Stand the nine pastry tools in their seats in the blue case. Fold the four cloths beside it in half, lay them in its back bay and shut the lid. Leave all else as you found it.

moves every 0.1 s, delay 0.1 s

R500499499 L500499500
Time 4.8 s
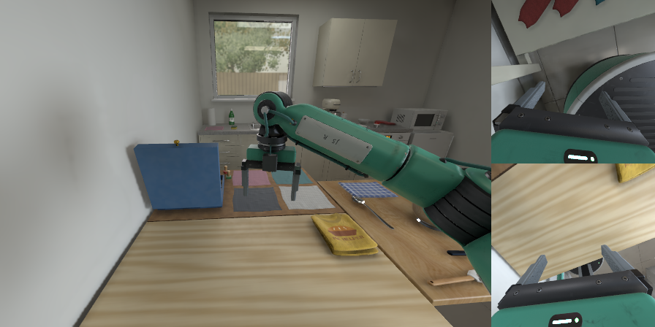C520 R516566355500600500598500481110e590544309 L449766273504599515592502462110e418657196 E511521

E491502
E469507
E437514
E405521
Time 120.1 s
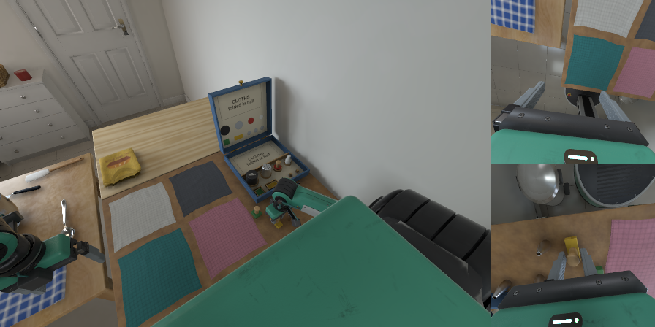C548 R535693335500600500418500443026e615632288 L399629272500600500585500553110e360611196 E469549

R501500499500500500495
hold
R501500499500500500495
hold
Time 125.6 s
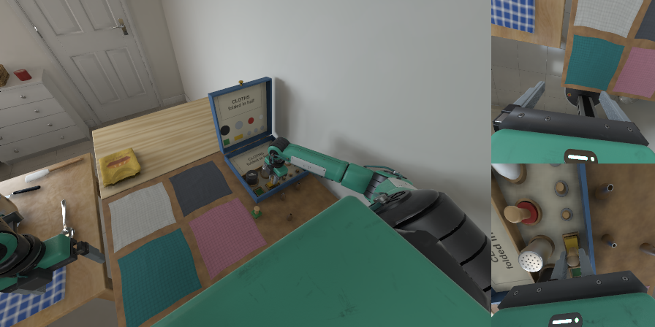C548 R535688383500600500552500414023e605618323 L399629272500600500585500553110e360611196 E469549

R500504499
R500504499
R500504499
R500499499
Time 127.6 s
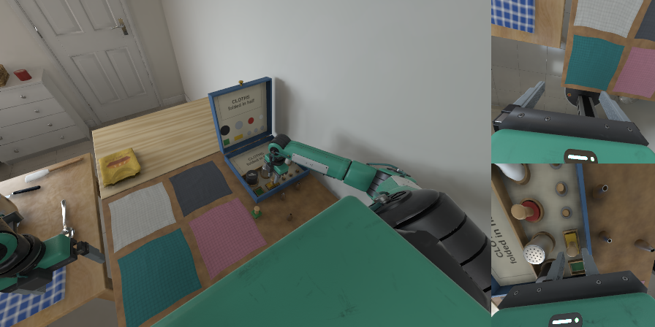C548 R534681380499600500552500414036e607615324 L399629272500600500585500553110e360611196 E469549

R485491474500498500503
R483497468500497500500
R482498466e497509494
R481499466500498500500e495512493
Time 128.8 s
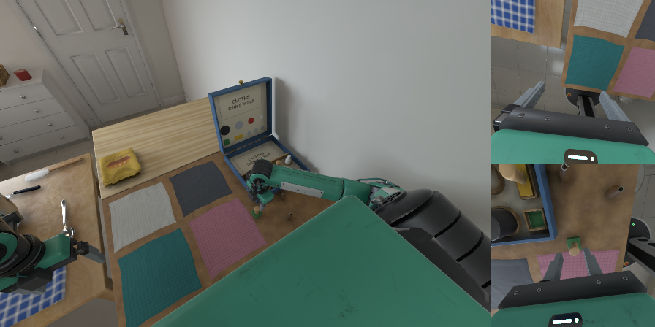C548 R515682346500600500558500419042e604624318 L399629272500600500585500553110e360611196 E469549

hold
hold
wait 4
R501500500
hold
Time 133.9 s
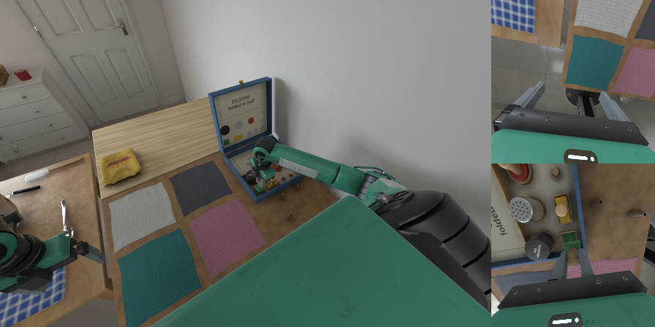C548 R519677371500600499552499415023e600621325 L399629272500600500585500553110e360611196 E469549

R501516503
R501513500
R501507499
hold
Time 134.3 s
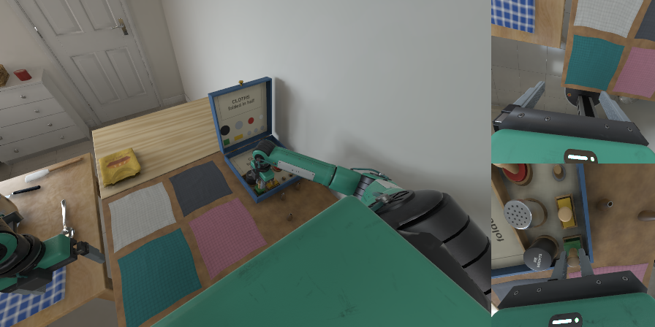C548 R519684373500600499552499414023e598622324 L399629272500600500585500553110e360611196 E469549

R500499499
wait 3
R500500499
R500503499
R500504499
R500504498
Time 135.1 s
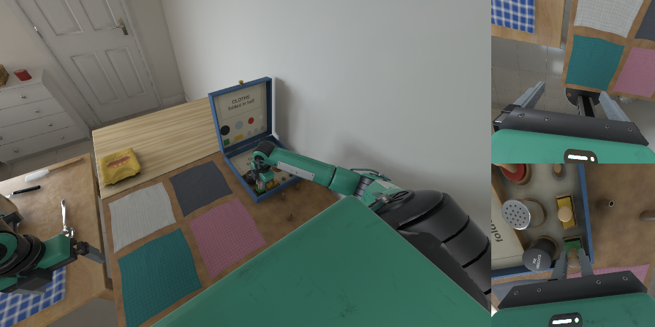C548 R519685373500600499552500414023e598623324 L399629272500600500585500553110e360611196 E469549

R501504498
R501505499
R500505499
R500504499
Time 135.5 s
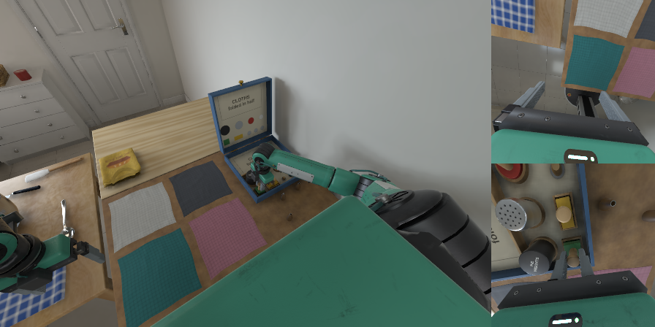C548 R519687373500600499552500414023e598623324 L399629272500600500585500553110e360611196 E469549

R500504499
R501504499
R501504499
R500504499
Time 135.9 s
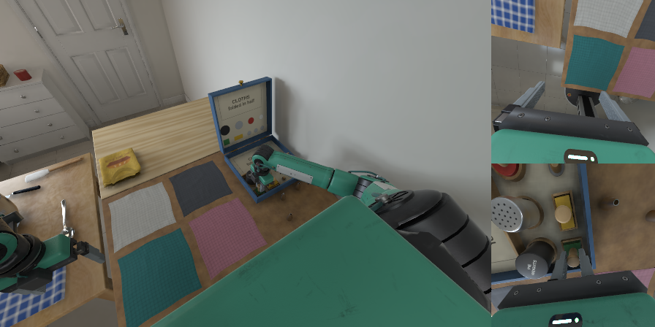C548 R519690373500600499552500414023e597624323 L399629272500600500585500553110e360611196 E469549

R500503499
R500499499
hold
hold
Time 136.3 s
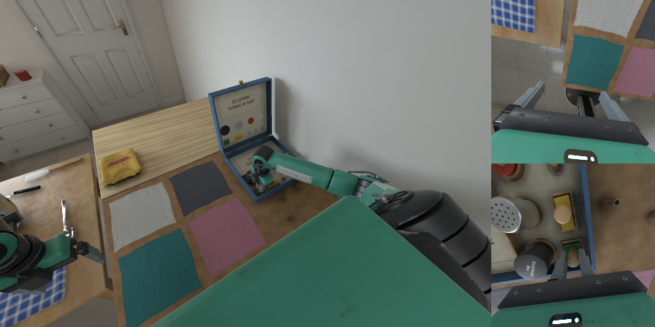C548 R519690373500600500552500414023e597624324 L399629272500600500585500553110e360611196 E469549

hold
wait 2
R500499499500500500511
hold
hold
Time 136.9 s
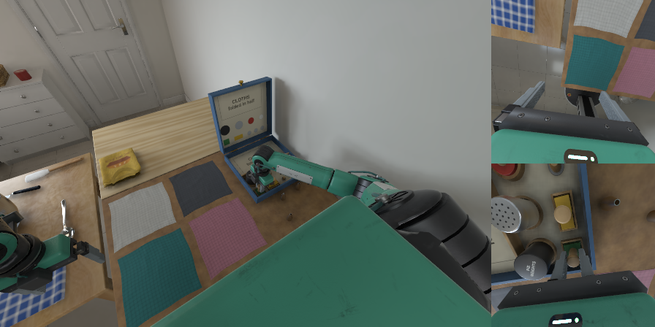C548 R519690373500600499552500414024e597624323 L399629272500600500585500553110e360611196 E469549

hold
R501499500
hold
hold
hold
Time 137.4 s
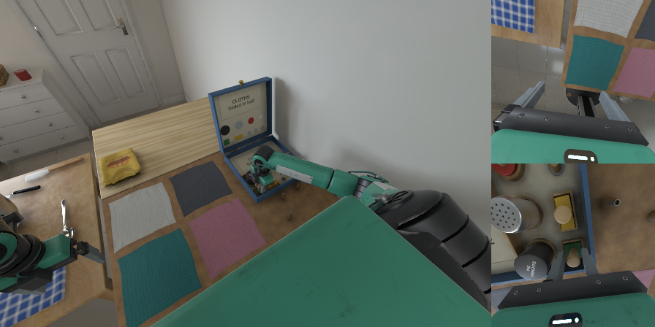C548 R519690373500600499552500414034e597624323 L399629272500600500585500553110e360611196 E469549

R500499499e497506496
Re492516487
Re487524480
R500499499e484526477
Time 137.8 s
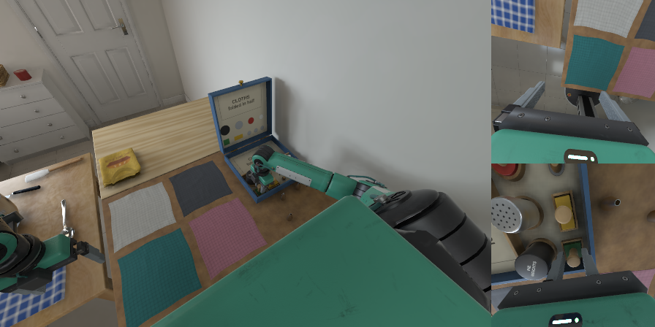C548 R519690373500600499552500415034e596627321 L399629272500600500585500553110e360611196 E469549

R500499499501500500500e481526477
Re479525477
Re476524478
R501500500e477520481
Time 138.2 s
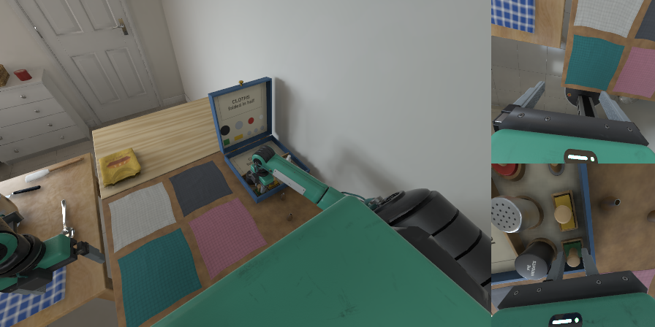C548 R519690373499600500552500415034e586641308 L399629272500600500585500553110e360611196 E469549

Re486510490
R500499499500500500500
hold
hold
hold
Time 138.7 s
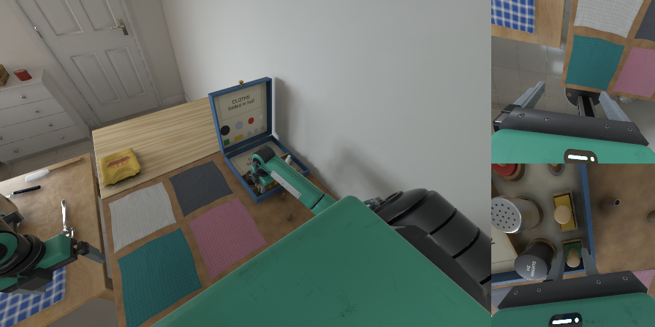C548 R519690373500600500552500415034e583643305 L399629272500600500585500553110e360611196 E469549

R501489500e505494508
R501479500500500500503e512488516
R503472500501501499500e517482521
R506472500500503499500e520479521
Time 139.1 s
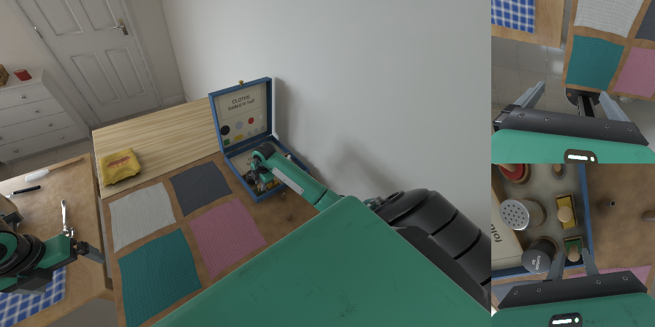C548 R519684373500600500552500414037e586641308 L399629272500600500585500553110e361611196 E469549

R512479501500508499500e519480517
R517490502500512498500e518484510
R520497502500514498500e517485507
R521499503500514498500e516486505
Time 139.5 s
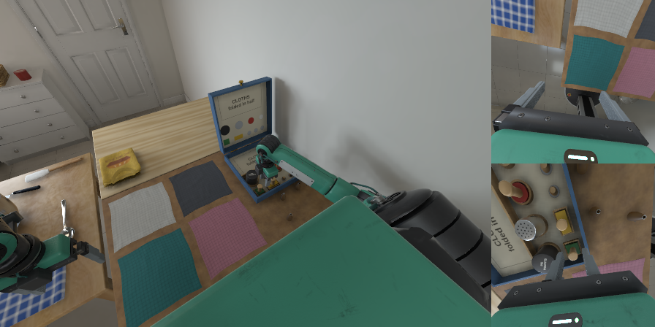C548 R526677374503600500537499407037e596631316 L399629272500600500585500553110e360611196 E469549

R522499503500514498500e513490502
R521499502500515498500e512491502
R521499502500515497500
R521499503500514497500
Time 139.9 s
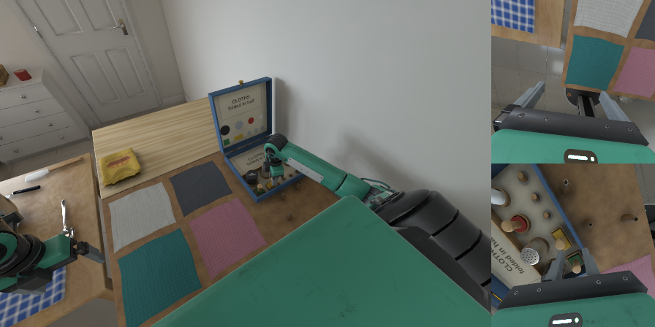C548 R535677376507600499515498401037e603626316 L399629272500600500585500553110e360611196 E469549

R521499503500514498500
R522499502500514498503e509493499
R522499502500514497500e509493500
R521499502500514497500
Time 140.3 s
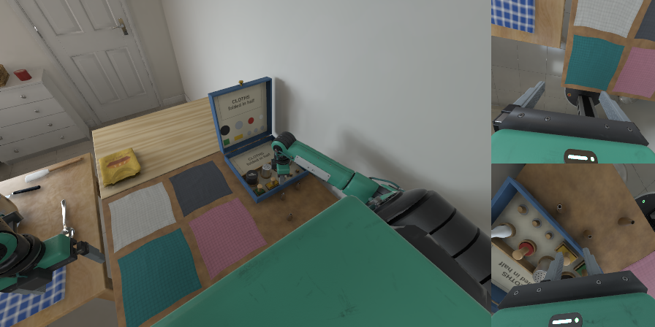C548 R545677377510599497493498400040e607624315 L399629272500600500585500553110e360611196 E469549

R521499502500515497500
R521499502500515498500e508493499
R521499502500514498500e508492500
R521499503500514497500
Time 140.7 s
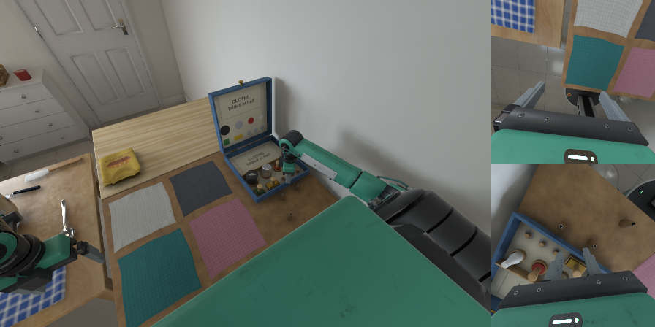C548 R554677378513599495471498404040e611621313 L399629272500600500585500553110e360611196 E469549

R521501502500514497500
R520502502501514498500
R519508501501510498500
R517514500500505499500
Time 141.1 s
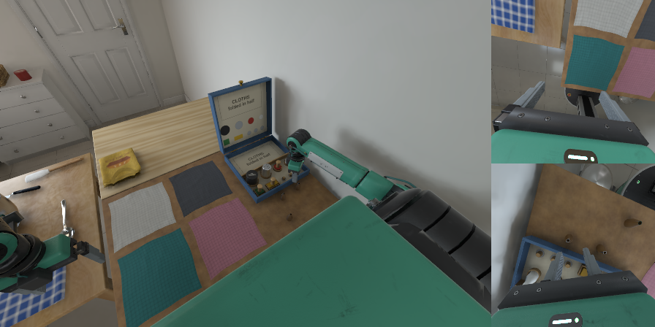C548 R562678379515599492454500411040e613621312 L399629272500600500585500553110e360611196 E469549

R513515500
R509514500
R505508499
hold
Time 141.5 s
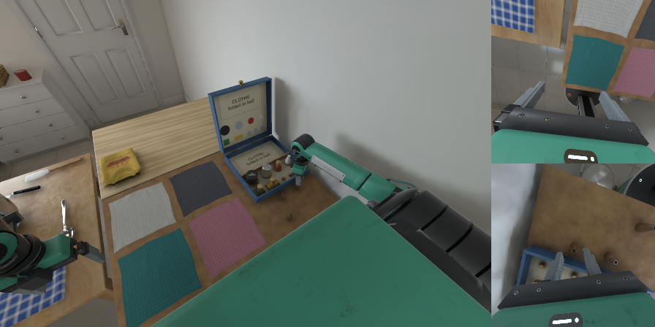C548 R567685380515599492452500413040e614621310 L399629272500600500585500553110e360611196 E469549

hold
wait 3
R499499499
hold
hold
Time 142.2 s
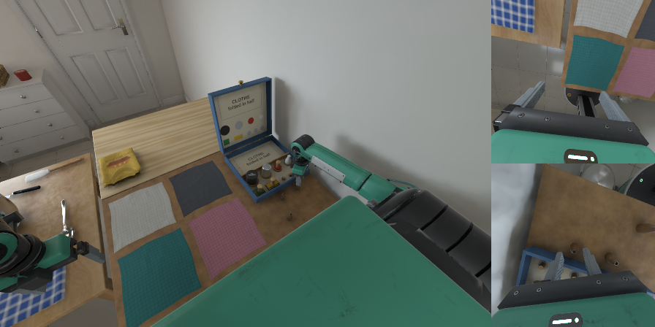C548 R567685380515599492452500412040e614621310 L399629272500600500585500553110e360611196 E469549

hold
R500504498
R500510498500500500497
R500516498e492509498
R499519499
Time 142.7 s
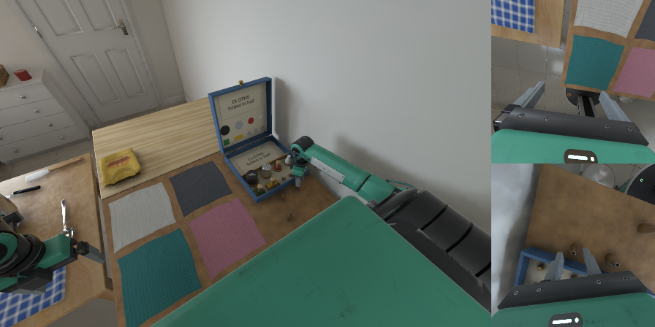C548 R567688380515599492452500412037e613623309 L399629272500600500585500553110e360611196 E469549

R499519499
R500517499
R500513499
R500509499
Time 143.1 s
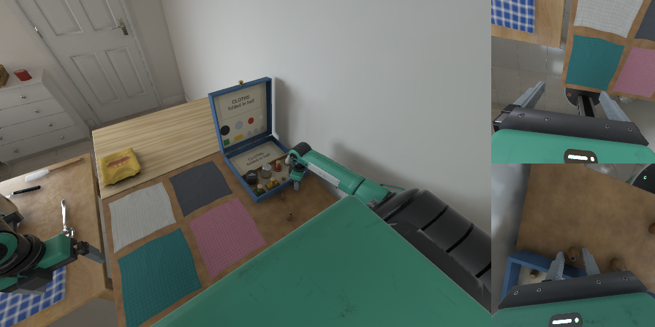C548 R567697379515598491452500412037e610625309 L399629272500600500585500553110e360611196 E469549

R500504499
hold
hold
R501499499500500500497
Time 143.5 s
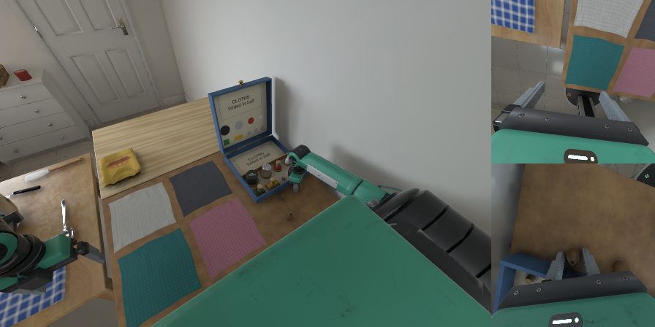C548 R567699379515599492452500412037e610626309 L399629272500600500585500553110e360611196 E469549

hold
R500499499500500500497
hold
R500499499500500500497
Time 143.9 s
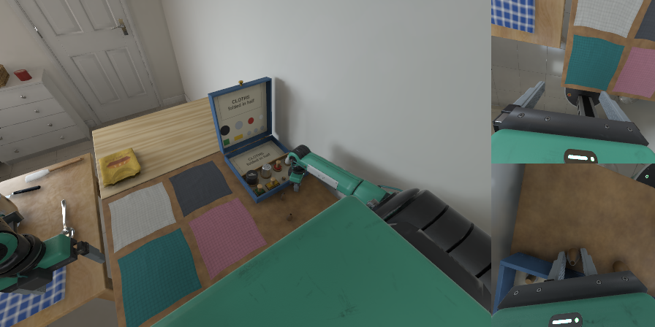C548 R567699379515599492452500412031e610626309 L399629272500600500585500553110e360611196 E469549

hold
R500499499501500500497
hold
R500499499500500500497
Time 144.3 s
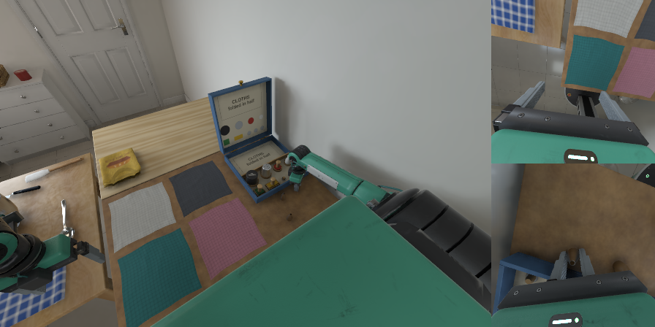C548 R567699379515599492452500412025e610626308 L399629272500600500585500553110e360611196 E469549

hold
hold
hold
R500490499
R501480499
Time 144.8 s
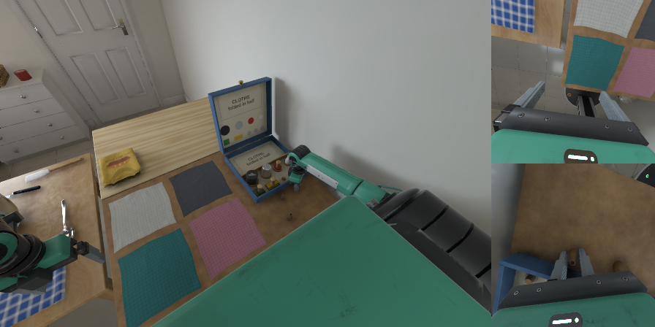C548 R567699379515599492452500412024e610626308 L399629272500600500585500553110e360611196 E469549

R501471499e506493502
R500467499e506493503
R500470501500498500500
R501478503500495500500
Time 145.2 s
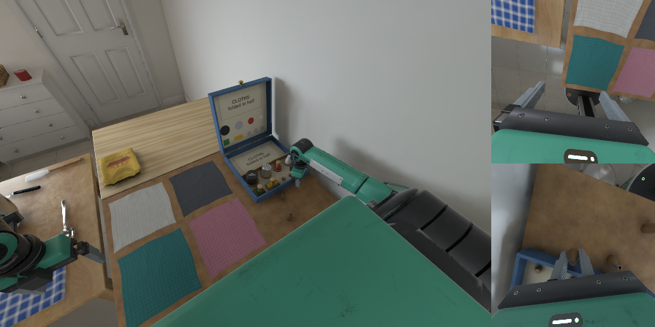C548 R567686380515599492452500412024e614621310 L399629272500600500585500553110e360611196 E469549

R501488506500491500500
R502496509500489499500
R502499509500488500500
R502499509500487500500
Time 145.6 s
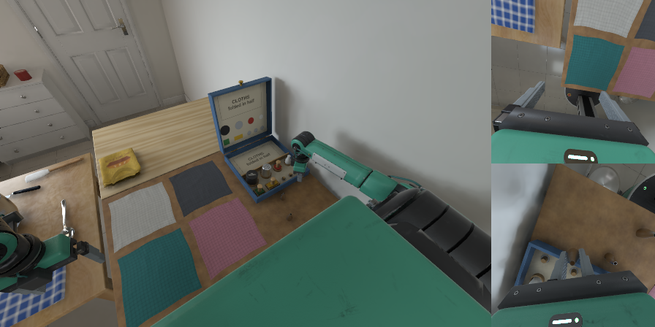C548 R567682382516598494463500407024e615619312 L399629272500600500585500553110e360611196 E469549

R502498510500487500500
R502499509500488500500
R501499509500488500500
R501499510501487500500e496499505
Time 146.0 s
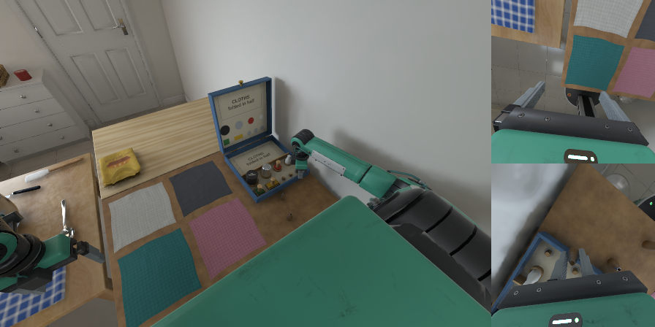C548 R568682387517598497481500402024e615616315 L399629272500600500585500553110e360611196 E469549

R502499510501487500500
R502499509500487500500
R501498509500487500500
R501499509500488500500
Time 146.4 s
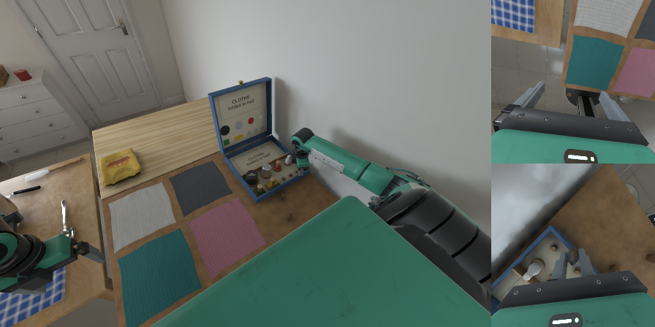C548 R569682392517598500501500400024e614615317 L399629272500600500585500553110e360611196 E469549

R502499510500488500500
R501499510501487500500
R501498509501487500500
R501498509500488500500
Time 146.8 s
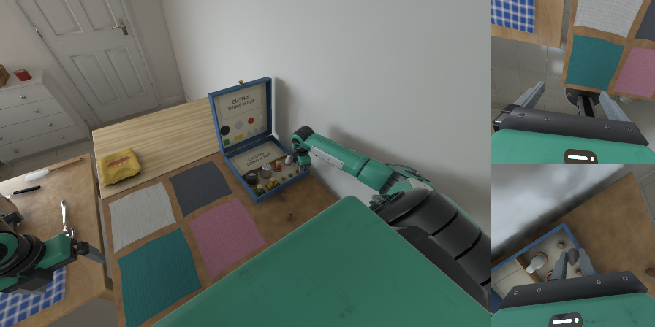C548 R569682396517598504521500402024e614613319 L399629272500600500585500553110e360611195 E469549

R502499509500488500500
R501499509500488500500
R501499509500487500500
R501501509500488500500e496502503
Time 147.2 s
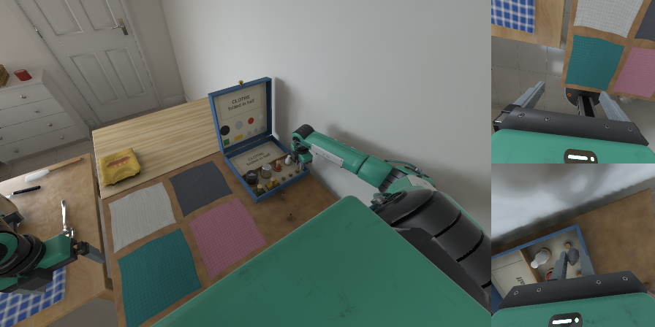C548 R570682401516598507539500408024e613611322 L399629272500600500585500553110e360611195 E469549

R501507506501492500500e494506501
R500513503501495500500
R500514501
R500513499
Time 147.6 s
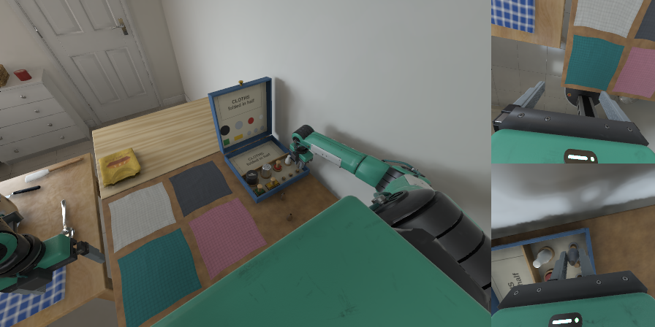C548 R570687404515598509551500414024e611613322 L399629272500600500585500553110e360611196 E469549

R500507499500500500500
hold
hold
hold
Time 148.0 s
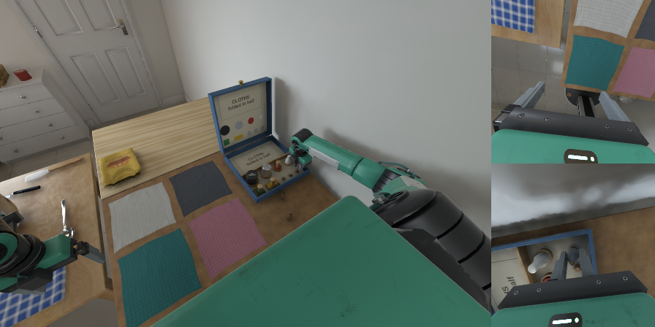C548 R570690404515598509551500414024e610614322 L399629272500600500585500553110e360611195 E469549

R500500499
R500502499
R500504498
R500504498
R500504499
